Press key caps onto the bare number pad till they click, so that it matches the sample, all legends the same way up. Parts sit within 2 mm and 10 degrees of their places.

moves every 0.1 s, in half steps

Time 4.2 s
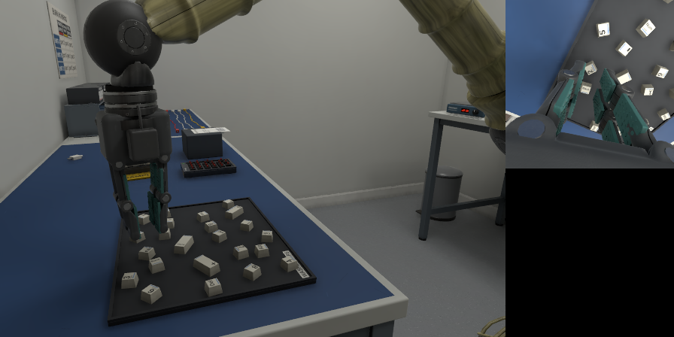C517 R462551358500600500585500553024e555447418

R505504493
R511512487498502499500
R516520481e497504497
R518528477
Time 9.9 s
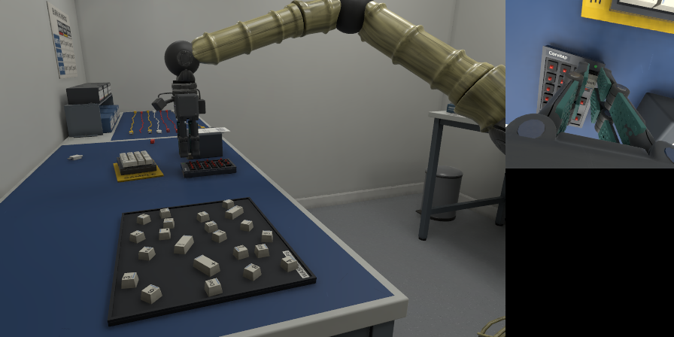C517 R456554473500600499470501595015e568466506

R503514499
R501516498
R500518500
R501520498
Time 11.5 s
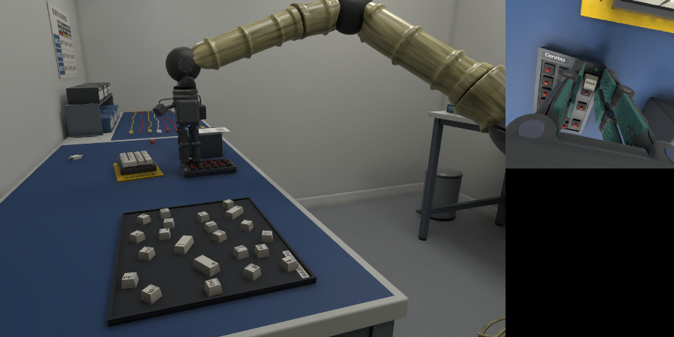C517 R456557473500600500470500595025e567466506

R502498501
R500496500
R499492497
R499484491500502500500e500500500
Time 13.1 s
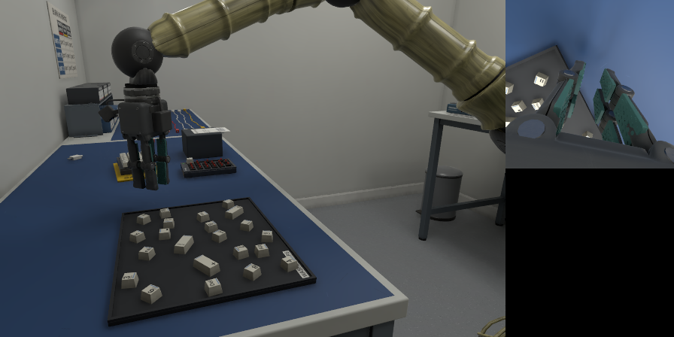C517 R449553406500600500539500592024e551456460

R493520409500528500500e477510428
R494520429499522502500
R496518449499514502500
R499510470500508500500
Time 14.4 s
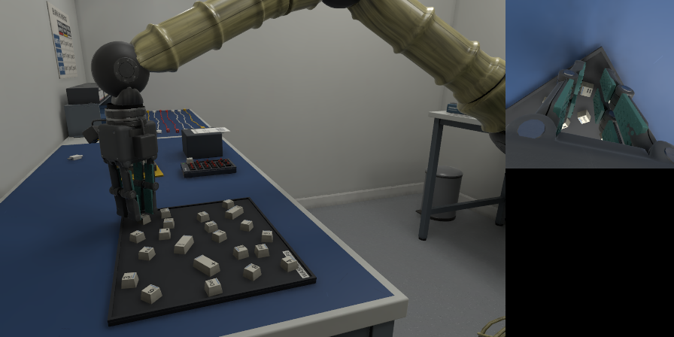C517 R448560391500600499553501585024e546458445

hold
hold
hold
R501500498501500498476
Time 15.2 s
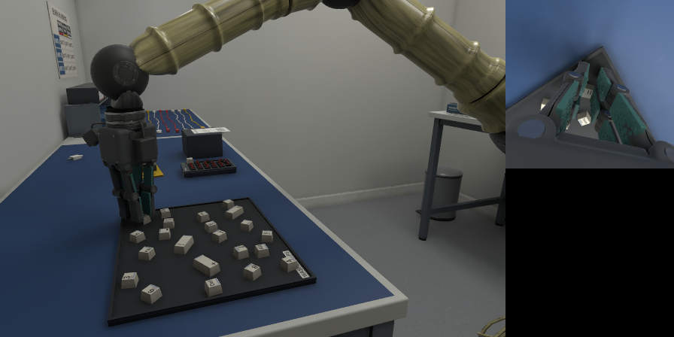C517 R448561391500600500553500585014e545459444

hold
R500496500
R500490500
R502476507500494500500
R502462516500484500500
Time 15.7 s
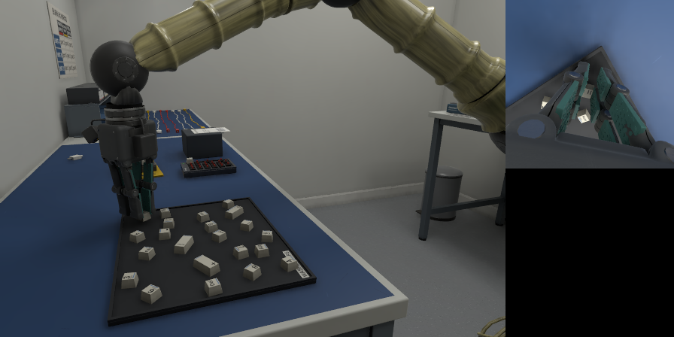C517 R448558391500600500551500586014e546458445

R506454539500464500500e513490550
R510456566500438500500e517496582
R512470591498418499500e518506602
R514486602499406497500e518518612
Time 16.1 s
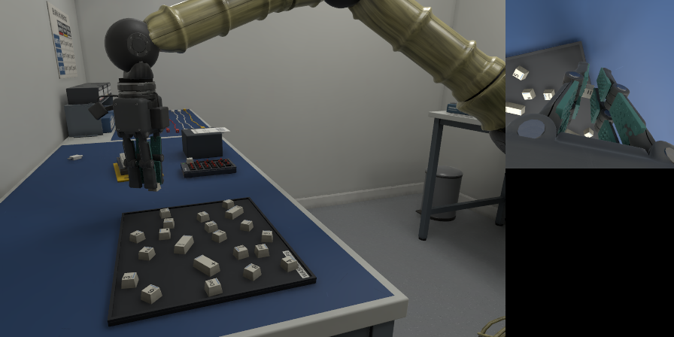C517 R450549405500600499510501599014e550457461

R514496607501400498500e517528614
R515502605500400500500e522532608
R516500603500402500500e524534602
R514498600500404500500e525534596
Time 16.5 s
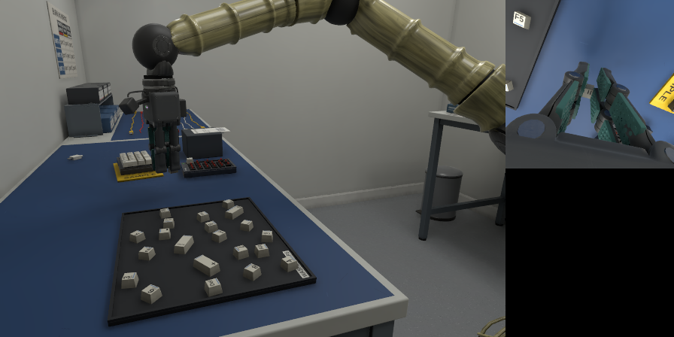C517 R453549425500600499446501584014e555463486

R516502603501404498500e527536590
R514506600502406501500e529540584
R513508598500408500500e529542580
R513510587501414498500e527540569
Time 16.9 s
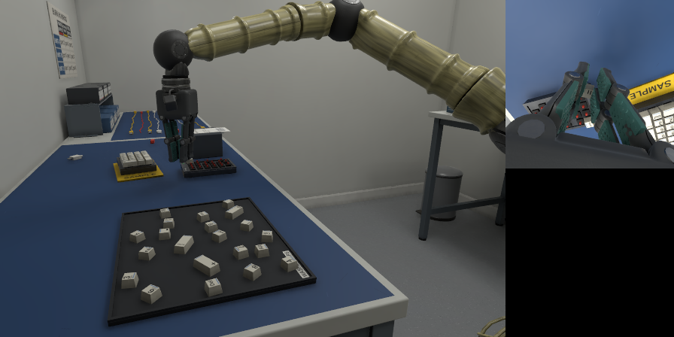C517 R456550448500600499404500528014e562472505

R511512575500426500500
R509514555502444501500
R506508539502462501500
R503506519500478500500
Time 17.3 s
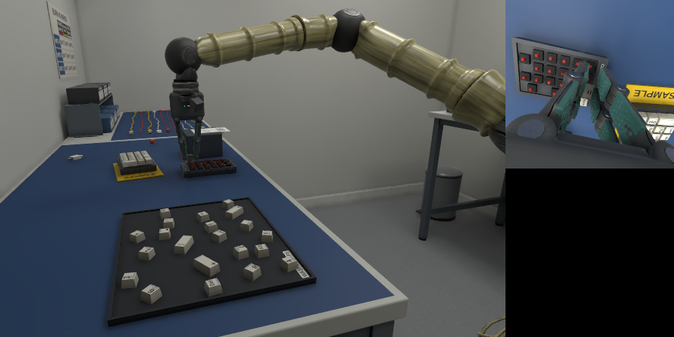C517 R458552463500600499403500477014e567478515

R501502509500490500500
hold
hold
hold
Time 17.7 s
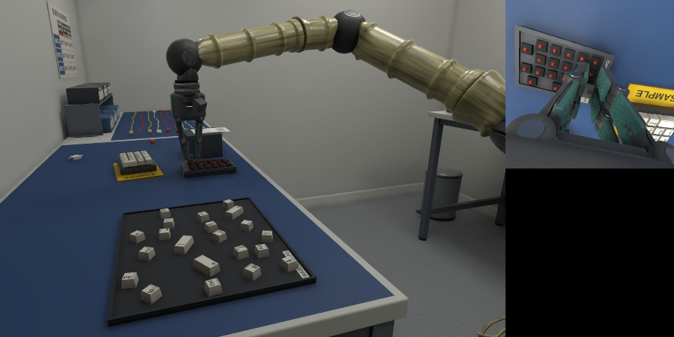C517 R459553466500600499404500470014e567478515

R501500498500498500500
hold
R499504497
R499510497502502501500
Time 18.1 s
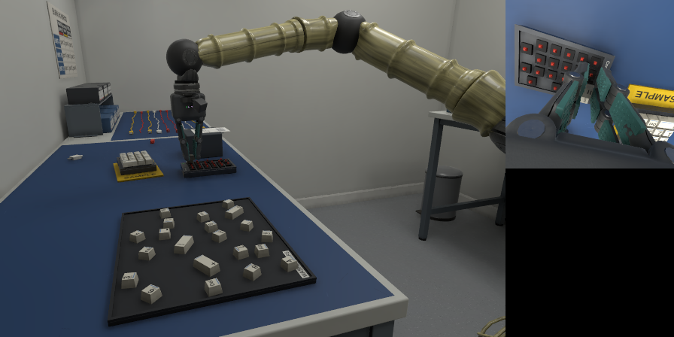C517 R459553465500600499405500470014e567479515

R499516497
R501516498
R500516500e496512505
R501518498
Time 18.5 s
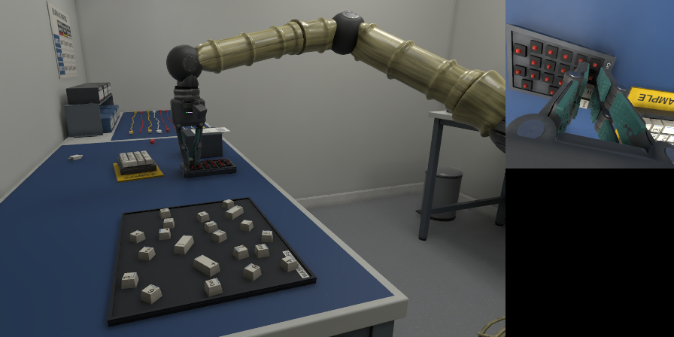C517 R458556465500600500404500470014e566480515

R501518498
hold
R501512498
R501504498
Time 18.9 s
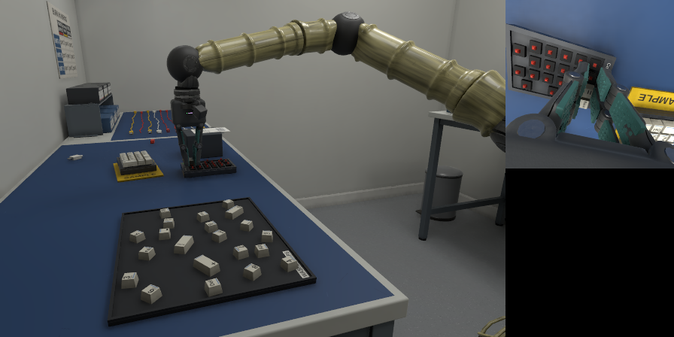C517 R458557465499600500404499471014e566480515

R501502498
hold
hold
R501502498500498500510
hold
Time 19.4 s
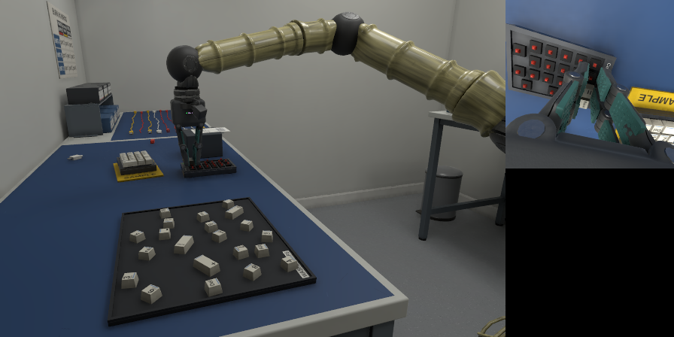C517 R458557465499600500405500470016e566480515

hold
hold
R502498501
hold
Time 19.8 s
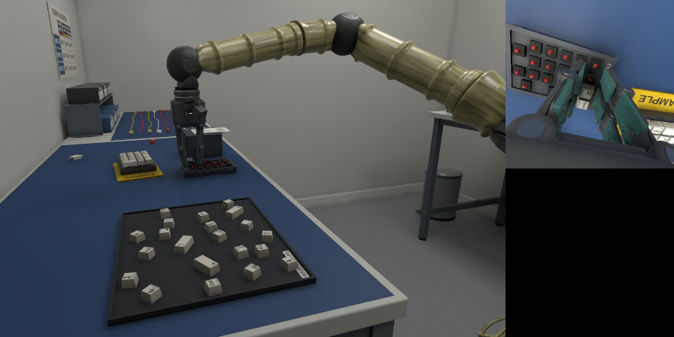C517 R458557465500600500405500470025e566480516

hold
R501492498
R502484494
R506474485500498500500
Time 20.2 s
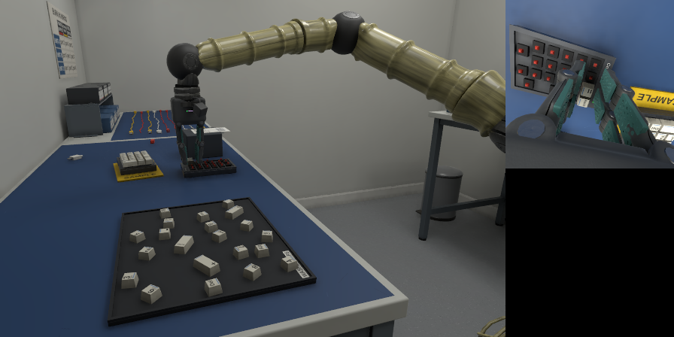C517 R459555465499600500405500470025e567479515

R513470466500494500500
R526476439500486500500e500486489
R538486418501482498500e498488488
R546494404501478498500e494486483
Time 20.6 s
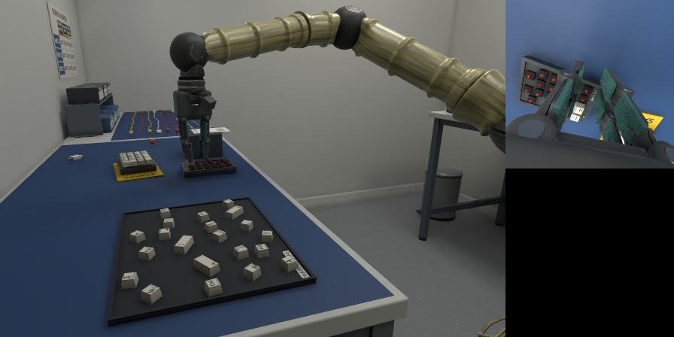C517 R464551453500600500408500461025e567476513

R547498396498476499500
R550502395498476499500
R550506395500476500500e484486470
R547514398500476500500
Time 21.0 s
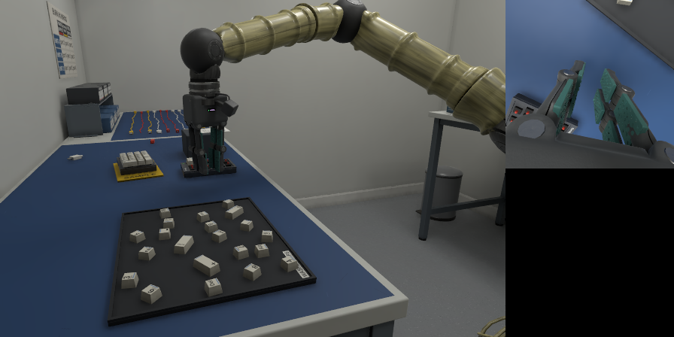C517 R476551427499600501418500443025e564472507

R543522407498478499500
R538522420498482499500
R529520436498486499500e480502475
R520518454498490499500e483506483
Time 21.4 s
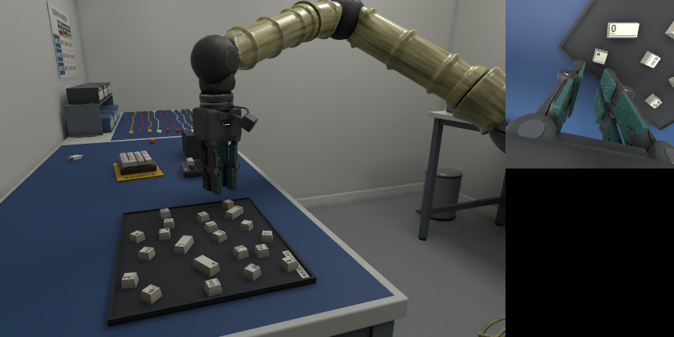C517 R483556411500600500426500433025e560470500

R514514471498494499500e489504489
R508508484
R505502493500498500500
hold
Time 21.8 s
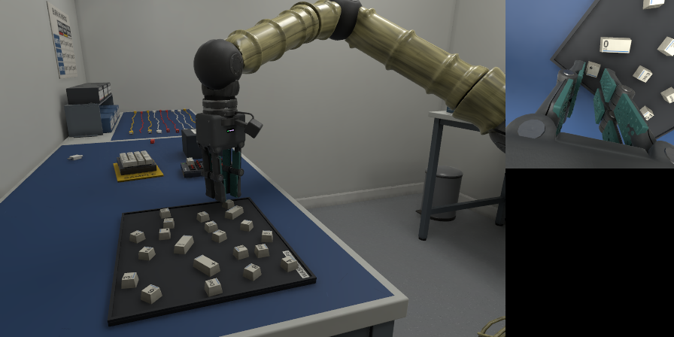C517 R485558408500600500428500431025e558470498

R500500500
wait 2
R500506500
R498510499
R498512499498500499500
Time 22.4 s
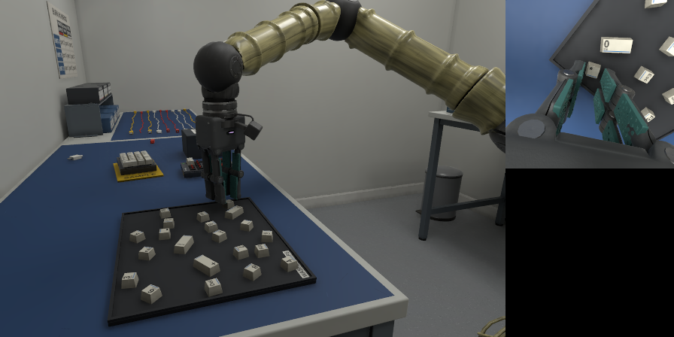C517 R484559408500600500428500431025e558471498

R500510500
hold
R501500498
hold
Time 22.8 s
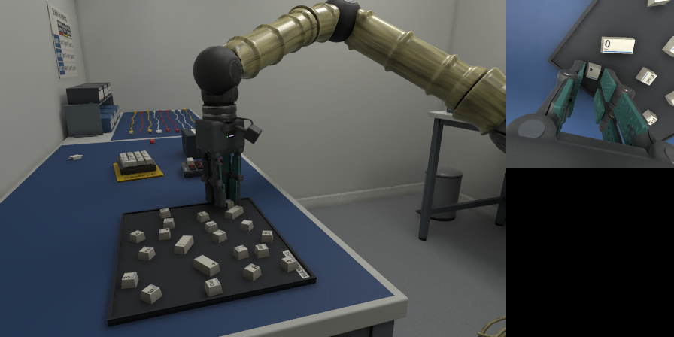C517 R484560408500600499428499431025e557472499

hold
R500500500500500500475
hold
hold
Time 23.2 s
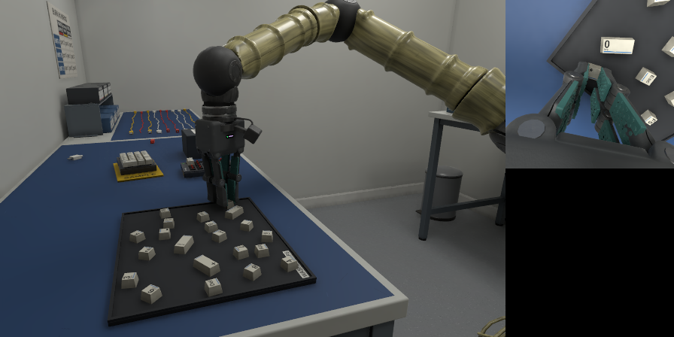C517 R484560408500600499428499431015e557472499

hold
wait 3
R500492500
R499484502500502500500
R498470510500512500500
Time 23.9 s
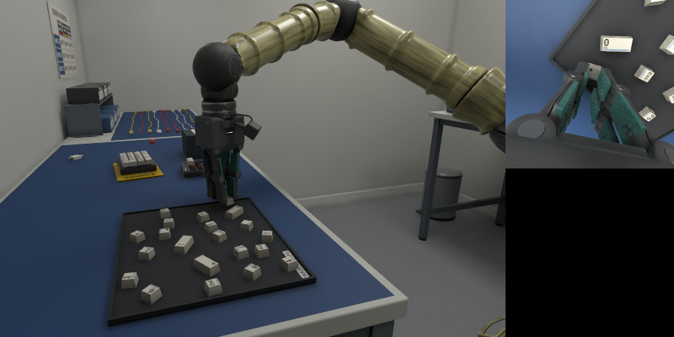C517 R484558409500600499426499432015e558471499

R492458525500524500500e518486509
R483454554500548500500e529484520
R475462580501574498500e537480527
R469476602501594498500e538480530
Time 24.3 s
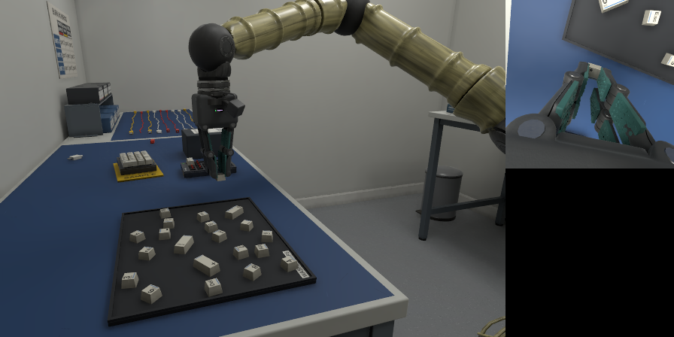C517 R480549422500600499404500471015e564467503

R464490613502604501500e537484527
R465498615502608501500e534486524
R465502615503606499500e527488519
R464504613502604501500e522490515
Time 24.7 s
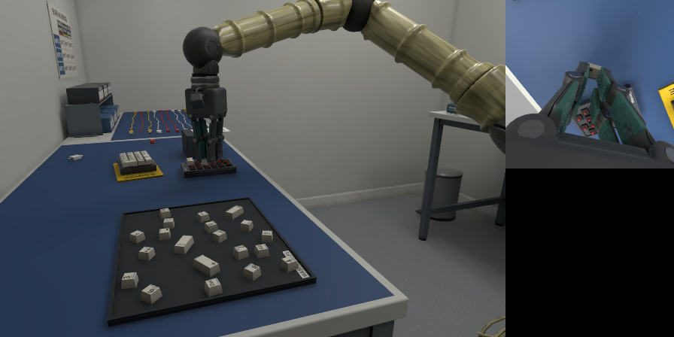C517 R473549445501600499409501541015e572464509

R467510607504598501500e518492509
R472512592502586501500e511494504
R477512575502572501500e506496502
R483512554502552501500e502498501
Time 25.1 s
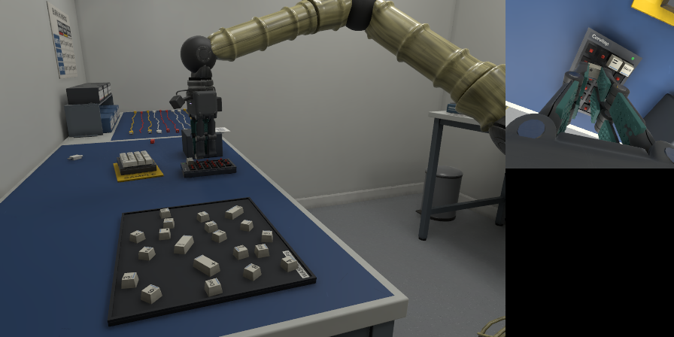C517 R467552468500600499458501591015e575463511

R488508536502534501500
R495504519502520501500
R498502506
hold
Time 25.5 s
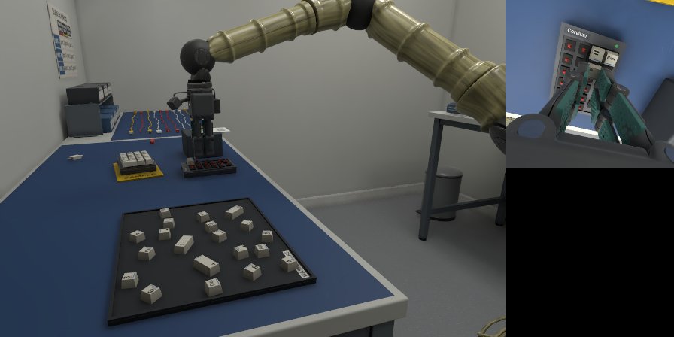C517 R466553471500600500470500595015e575463511

R499500497500500500500
hold
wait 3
R500504500
R502512501
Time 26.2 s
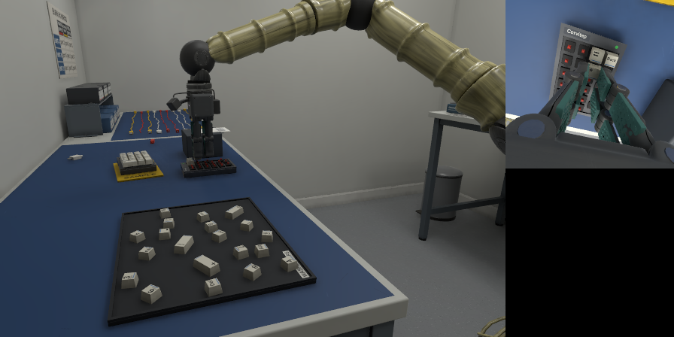C517 R465554471500600500470500595015e574463510

R503516499
R501516498
R501518498
R501518498e494510504
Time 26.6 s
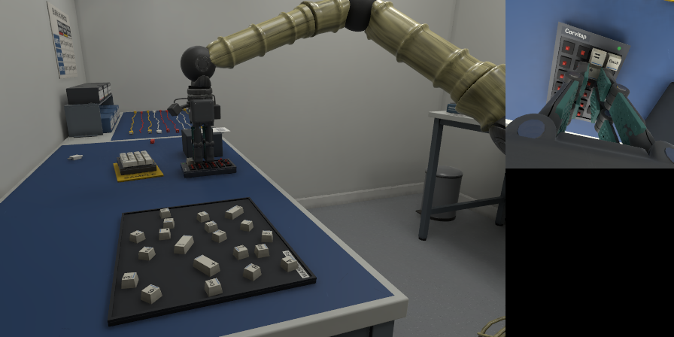C517 R465557471500600500470500595015e574464511

R501516498e494510504
R500514500e496506500
R500508500e496504499
R500502500e498502499
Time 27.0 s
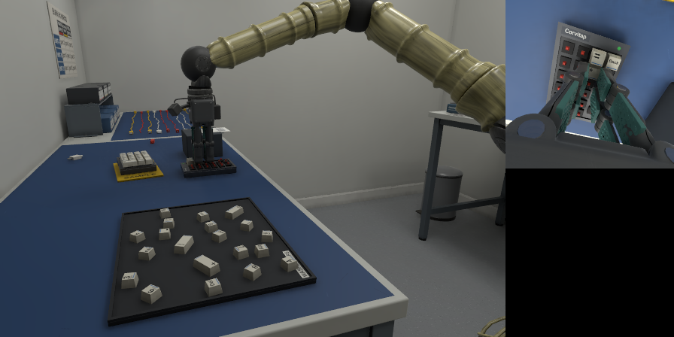C517 R465557471499600500470500595015e574465511

R501500498e498500499
Re498500499
R501500498
hold
R501500498501500498510
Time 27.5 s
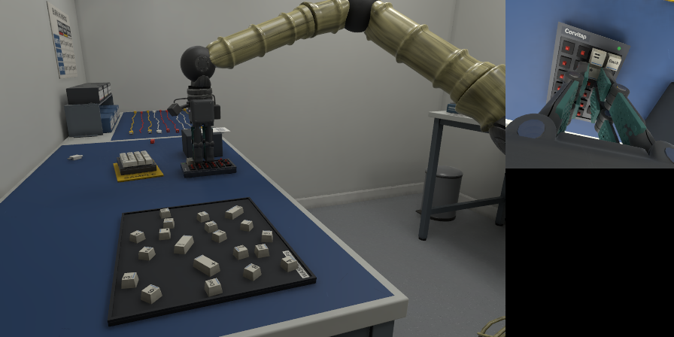C517 R465557471500600500470500595015e574465511

R501500498501500498509
R501500498500500500500
hold
hold
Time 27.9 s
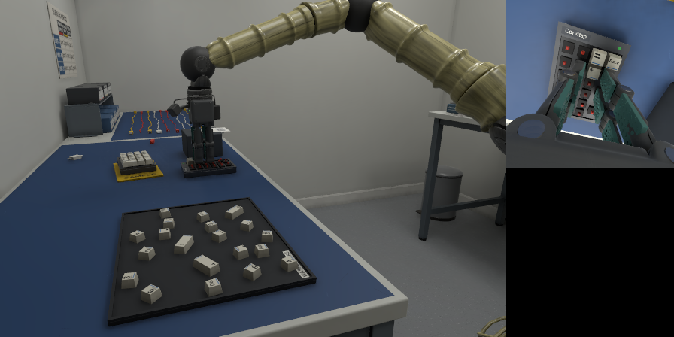C517 R465557471500600500470500595024e574464511

hold
R500498500
R500494500
R501488496
R501478486
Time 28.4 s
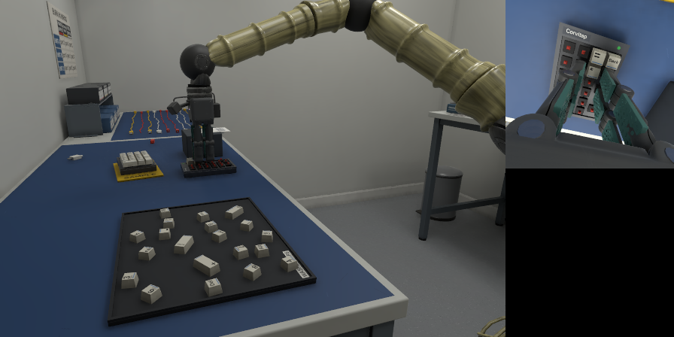C517 R466555471500600500470500595024e574464511

R500470468500502500500
R499472437500504500500e488482470
R498480407500506500500e477480454
R499492383500506500500e468478438
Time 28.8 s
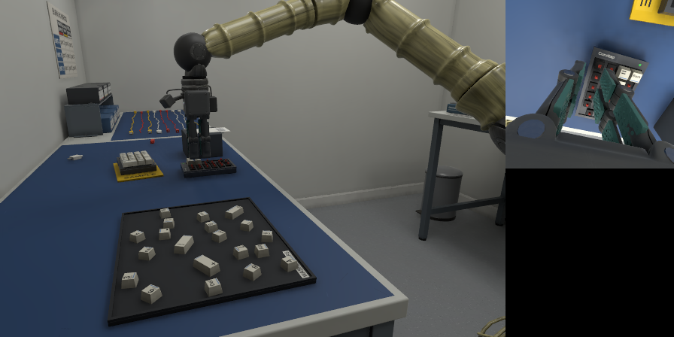C517 R465550455500600500473500596024e571460504

R497496370500506500500e464478428
R499498366500506500500e462480423
R497500366500508500500e461482418
R498504364500508500500e460486416
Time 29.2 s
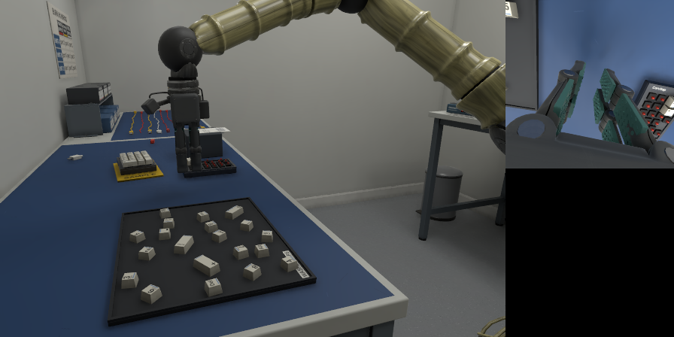C517 R464550426501600500479500598024e563455487

R498506364500506500500e463492414
R497512370497506501500e465496415
R498518379497506501500e466502418
R499520394500506500500e471506426
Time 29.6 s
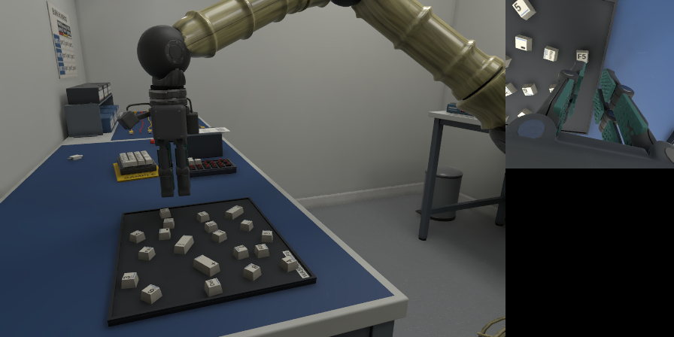C517 R463553398501600500483500599024e554454467

R498522413500504500500
R500520435497502501500
R500514457497502501500
R500508478
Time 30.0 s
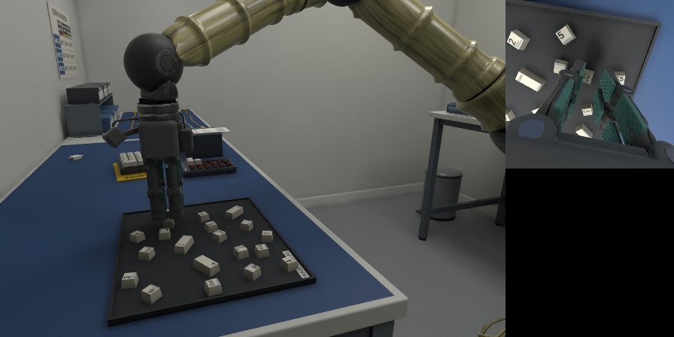C517 R463557385501600500485500599024e550456456

R499504491
hold
R500500500
hold
hold
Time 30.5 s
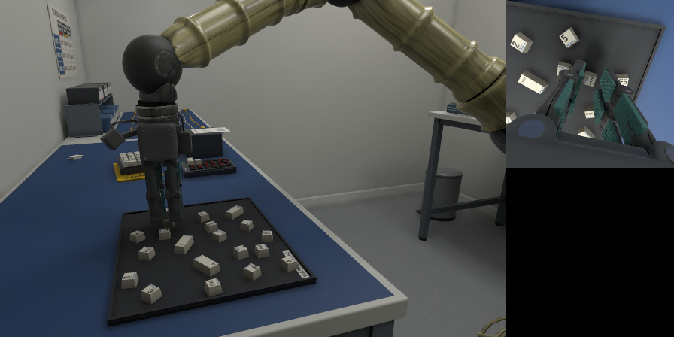C517 R463558384500600500485500599024e549456455

hold
hold
R501500503
R501498503
R501498503
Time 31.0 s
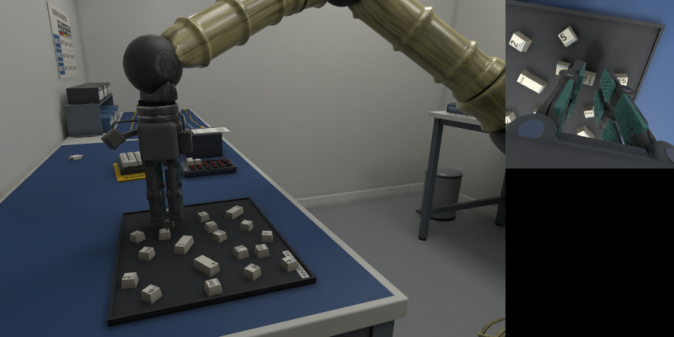C517 R463558384500600500485500599024e549456455

R501500498
R501500498
hold
R500502500
R501508498
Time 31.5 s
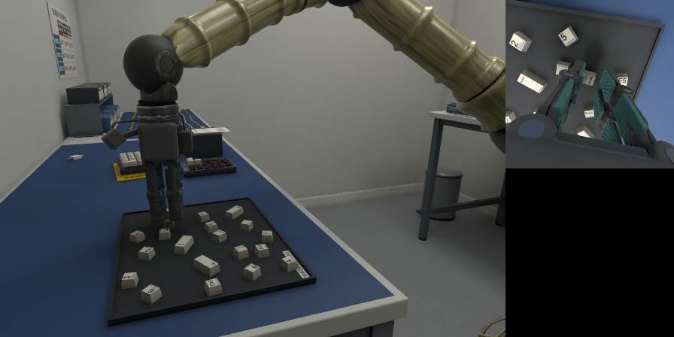C517 R463558384500600500485500599024e549456455

R501514496
R501514498
R500508500
hold
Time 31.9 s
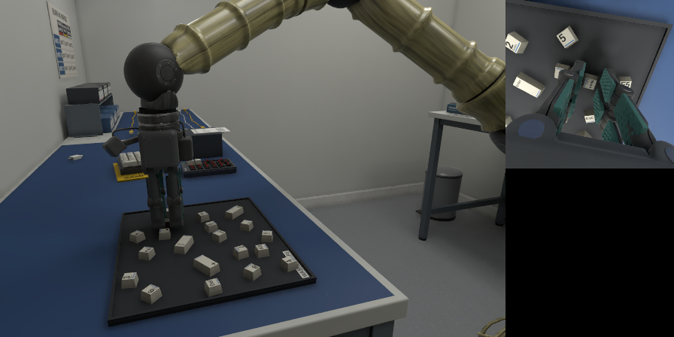C517 R463561384500600500485500599024e549457455

hold
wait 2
R500500500500500500476
hold
hold
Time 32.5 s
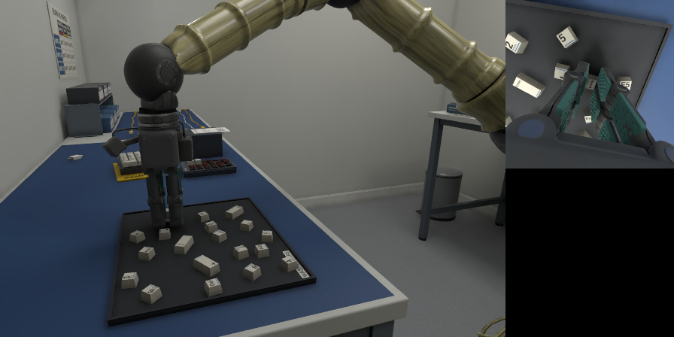C517 R463561384500600500485500599015e549457455

hold
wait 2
R501496498
R500490500
R500478506500496500500e506496513
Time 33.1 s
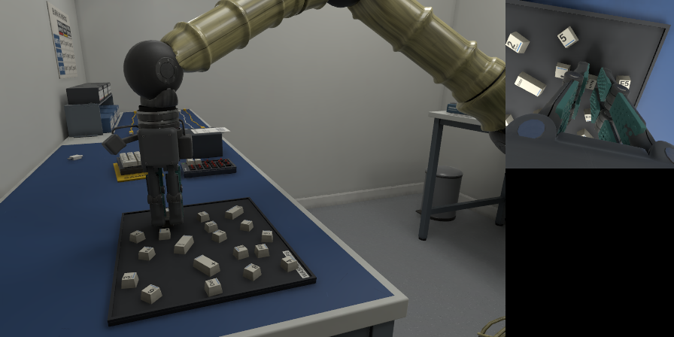C517 R463560384500600500485500599015e549456455

R502462518500490500500e509492525
R502454539500476500500e515494544
R502456567500456500500
R499468594500440500500
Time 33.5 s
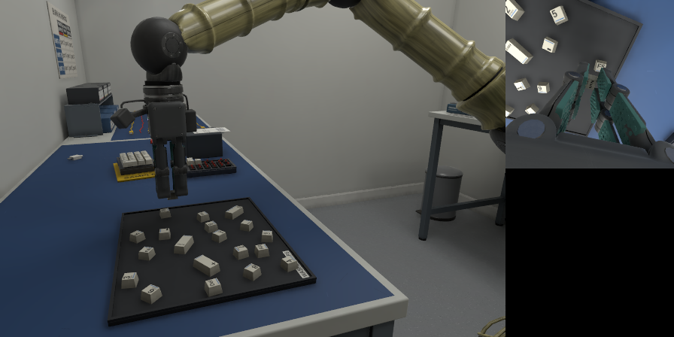C517 R463550396500600500460500592015e552455465

R501484612500430500500e521524605
R503496617501426498500e520536609
R501500617501424498500e522538603
R501502617500422500500e527538596
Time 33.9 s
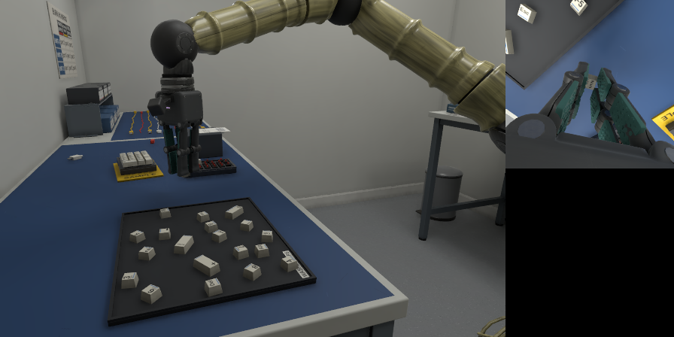C517 R464549422500600499417500555015e558462488

R503502617500422500500e531540592
R503504617502426501500e530542587
R501508612502428501500e529542578
R502510600501434498500e526540566
